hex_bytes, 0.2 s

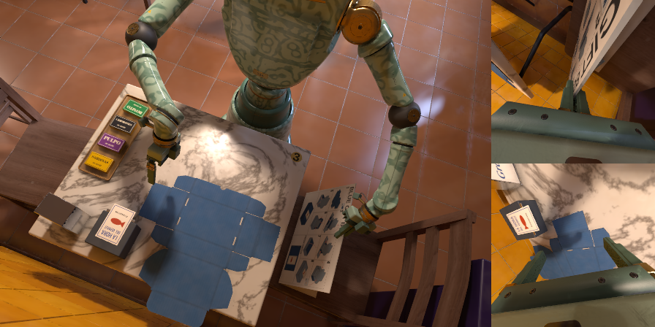R -182 944 383, -17 93 -31, 39 36 85, 110. L 439 1142 219, -53 74 -42, 85 43 -32, 3. Base. Camera 1857, 8 92 39, 100 -8 0

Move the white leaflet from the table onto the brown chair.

8588368227A584B8C0000800800800800800800FFF800800800
